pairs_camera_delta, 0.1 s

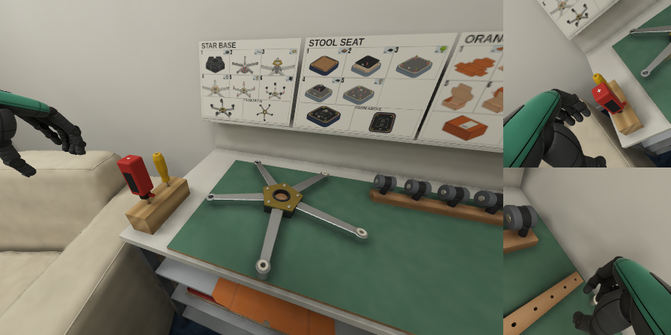R 744 182 300, 6 84 55, 99 -12 8, 17, tips 15 25 124, 15 69 126, 6 44 74, -10 40 66, -22 39 60. L -364 -18 309, 1 85 53, -20 52 -83, 62, tips 15 -8 124, 21 -85 126, 4 -85 125, -12 -86 122, -27 -88 109. Base. Head 0 20. Camera 435, 0 -84 -54

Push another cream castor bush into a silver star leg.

R: position x=+39 y=+21 z=-29 rotation rx=+0.0 ry=+4.6 rz=+3.0 grip=-1 thumb thumb_x=+0 thumb_y=+0 thumb_z=+0 index index_x=+0 index_y=+0 index_z=+0 middle middle_x=+0 middle_y=-1 middle_z=+0 ring ring_x=+0 ring_y=+0 ring_z=+0 little little_x=+0 little_y=+0 little_z=+0 | L: position x=+0 y=+0 z=+0 grip=-1 thumb thumb_x=-1 thumb_y=+1 thumb_z=+0 index index_x=+0 index_y=+0 index_z=+0 middle middle_x=+0 middle_y=+0 middle_z=+0 ring ring_x=+0 ring_y=+0 ring_z=+0 little little_x=+0 little_y=+1 little_z=+0
